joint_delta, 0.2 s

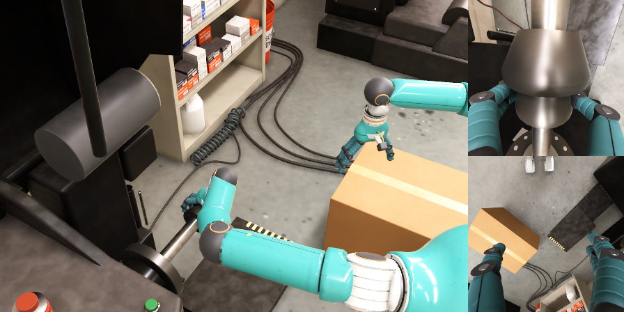R joints 130 34 -73 81 102 -97 -13, 505 46 941, 0 0 -100, 0 100 0, 126, tips 0 -75 146, 12 74 147, -12 74 147. L joints 82 78 -67 78 -116 64 -105, 623 504 702, 28 31 -91, -64 -65 -42, 65, tips 0 37 145, 12 -40 146, -12 -51 147. Torso joints 351. Camera -408 598 1925, 71 -14 -69, -23 -97 -3

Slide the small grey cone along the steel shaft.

R499501500499500500498500 L517471501478493508499485t500475493i500520496m500518499
